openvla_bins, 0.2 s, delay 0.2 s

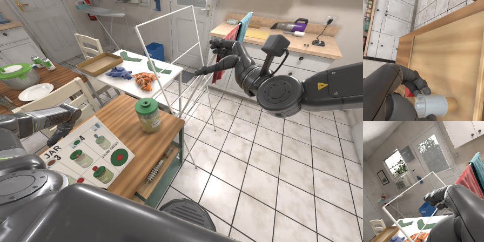R 73 -185 377, -82 -22 53, 42 -86 29, 96, tips 15 -12 123, 21 106 124, 4 106 125, -13 107 122, -28 104 102. L -600 158 682, 16 89 42, 93 -28 23, 30, tips 15 -24 124, 24 -69 125, 6 -70 125, -9 -41 58, -21 -40 53. Base. Camera 703, 0 -64 -77

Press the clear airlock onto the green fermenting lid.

128 128 128 128 128 128 255 128 128 128 128 128 128 128 128 128 128 128 128 128 128 128 131 112 120 128 131 132 42 128 128 128 128 128 128 128 128 128 127 127 127 128 128 128 128 128 128
